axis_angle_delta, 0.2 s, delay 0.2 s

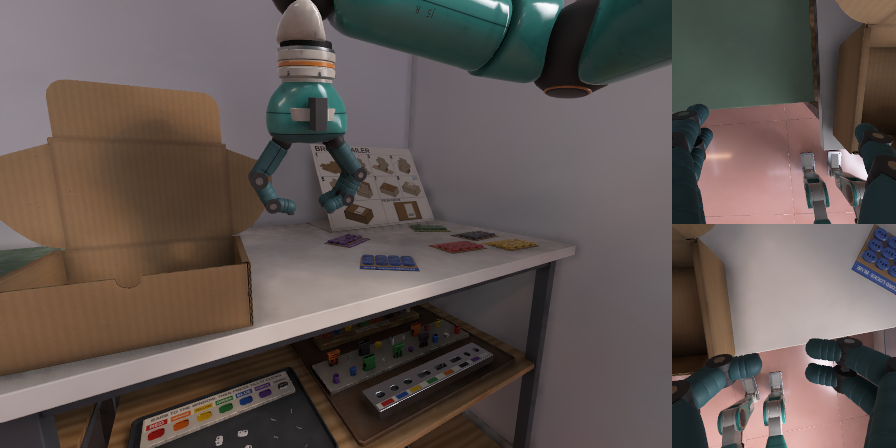R 506 -185 907, 21 -9 -97, -11 -99 7, 34, tips 0 -26 130, 12 25 130, -12 25 131. L 555 193 907, 23 3 -97, -13 -99 -6, 126, tips 0 74 146, 12 -73 147, -12 -73 147. Base. Camera 176 -44 955, 86 -47 -18, -48 -88 0

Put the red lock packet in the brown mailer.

right position: 0.0 0.0 0.0; gripper: 8.0; thumb: 0.0 -2.9 1.6; index: 0.0 3.0 1.6; middle: 0.0 3.0 1.6
left position: 0.0 0.0 0.0; thumb: 0.0 0.2 -0.1; index: 0.0 0.0 0.0; middle: 0.0 0.0 0.0
base: 0.0 0.0 0.0
